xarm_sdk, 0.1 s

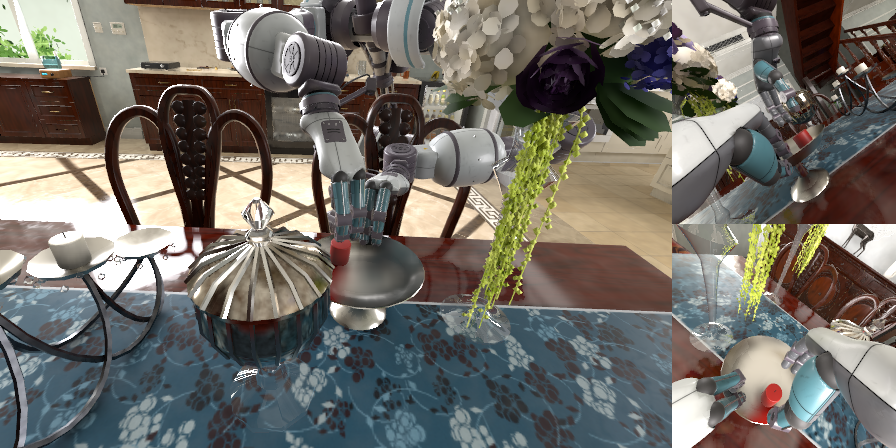R 684 436 179, -10 -3 -99, 57 81 -9, 74, tips 21 11 153, 30 105 155, 6 106 154. L 606 445 106, 62 30 -72, -64 -32 -69, 0, tips 21 -47 153, 30 -64 155, 6 -65 153. Camera 1070 756 441, -66 -57 -49, -67 74 4
right.set_servo_cartesian([684.3, 435.8, 179.2, -175.0, -3.8, 144.5])
right.set_gripper_position(529)
right.move_thumb(21.4, 10.8, 153.2)
right.move_index(29.7, 104.9, 154.9)
right.move_middle(5.9, 105.7, 154.5)
left.set_servo_cartesian([606.4, 445.2, 105.5, -136.0, -0.4, -63.7])
left.set_gripper_position(0)
left.move_thumb(21.2, -47.0, 153.3)
left.move_index(30.4, -64.0, 155.2)
left.move_middle(6.4, -64.7, 153.0)

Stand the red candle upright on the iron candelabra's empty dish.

right.set_servo_cartesian([683.9, 435.4, 176.4, -175.3, -3.9, 144.5])
right.set_gripper_position(526)
right.move_thumb(21.5, 12.1, 153.2)
right.move_index(29.8, 104.5, 154.9)
right.move_middle(5.8, 104.3, 154.5)
left.set_servo_cartesian([605.7, 445.0, 106.4, -136.1, -0.3, -63.9])
left.move_thumb(25.5, -75.8, 141.4)
left.move_index(28.2, -42.4, 145.2)
left.move_middle(6.0, -60.1, 150.3)
